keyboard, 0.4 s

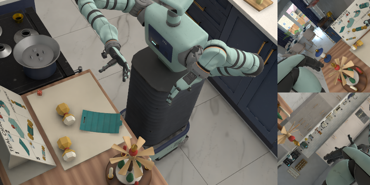R 12 1055 863, -37 5 -93, 93 -4 -37, 81, tips 13 -10 103, 18 89 104, 3 90 105. L 252 989 736, 0 100 0, 80 0 60, 81, tips 13 10 103, 18 -89 104, 3 -90 105. Base. Camera 1433, 9 80 60, 99 -11 0

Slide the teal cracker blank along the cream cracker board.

R> a44 f90 w32 i22 e24 l30 L> a1
